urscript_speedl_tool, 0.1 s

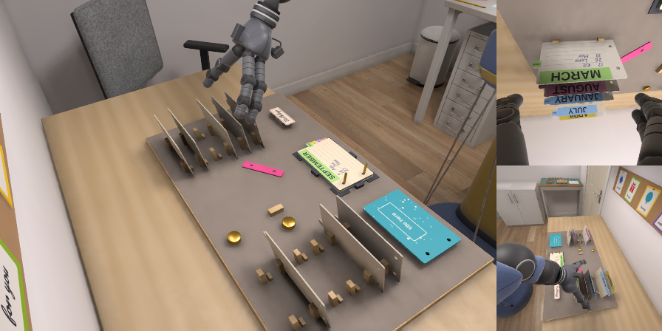R -68 440 720, -48 80 -37, 45 -13 -88, 152, tips 0 -106 168, 15 104 170, -15 104 169. Base. Camera 571, -2 67 75, 100 3 0

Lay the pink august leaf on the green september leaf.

speedl(in_tool([0.040, -0.008, 0.066, 0.00, 0.00, 0.00]), a=5)
rq_move(0)
set_thumb([0.000, 0.065, 0.049])
set_index([0.000, -0.081, 0.062])
set_middle([0.000, -0.072, 0.052])
set_base([0.000, 0.000, 0.00])
